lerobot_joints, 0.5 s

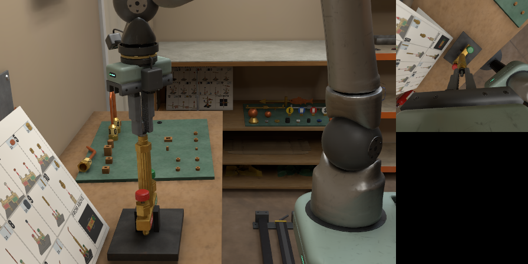R joints -44 5 -31 106 2 70 56, 443 102 234, 1 0 -100, -70 -72 0, 14. Torso joints 477. Base. Camera 291 985 549, 5 -94 -35, -100 -5 -2
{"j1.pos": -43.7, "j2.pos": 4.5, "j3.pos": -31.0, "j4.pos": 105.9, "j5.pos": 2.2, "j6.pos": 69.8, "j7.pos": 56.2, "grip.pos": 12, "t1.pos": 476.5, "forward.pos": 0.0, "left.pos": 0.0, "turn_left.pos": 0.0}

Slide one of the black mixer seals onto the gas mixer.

{"j1.pos": -43.6, "j2.pos": 4.2, "j3.pos": -30.9, "j4.pos": 106.3, "j5.pos": 2.1, "j6.pos": 69.6, "j7.pos": 56.2, "grip.pos": 26, "t1.pos": 476.3, "forward.pos": -0.1, "left.pos": 0.0, "turn_left.pos": 0.0}
